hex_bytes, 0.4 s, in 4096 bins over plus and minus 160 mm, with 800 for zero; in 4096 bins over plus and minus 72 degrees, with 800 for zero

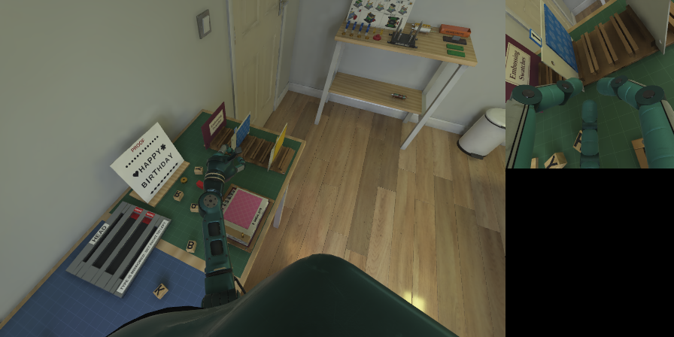R -63 635 545, 30 50 81, 26 77 -58, 20, tips 0 -18 153, 16 9 152, -16 9 152. Base. Head -52 52. Camera 736, 0 79 62, 100 -1 0

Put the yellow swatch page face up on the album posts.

800800800800800800DD88008008008008008008008008004238157BE800800
